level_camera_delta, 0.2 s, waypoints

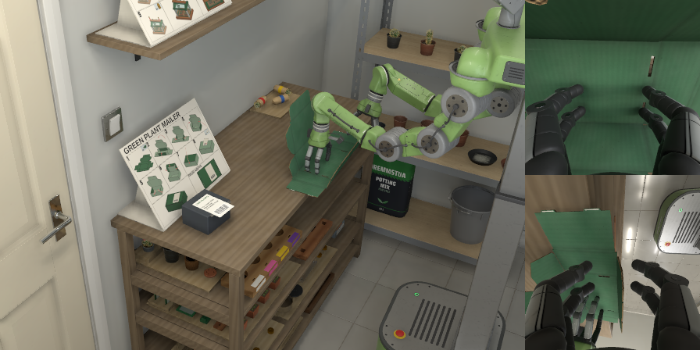R 410 1251 2213, -31 93 -21, 86 18 -47, 55, tips 18 -36 147, 18 36 147, -18 36 147, -18 -36 146. L 240 1289 2061, 0 100 1, -44 1 -90, 84, tips 19 50 146, 18 -50 146, -18 -50 146, -18 50 146. Base. Camera 1306, 1 55 84, 100 -2 0

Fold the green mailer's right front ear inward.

R503502509500500500501t500501500i500500500m500500500r500500500 L504515497499500500505t500500501i500494500m500500501r500500501 B500500500
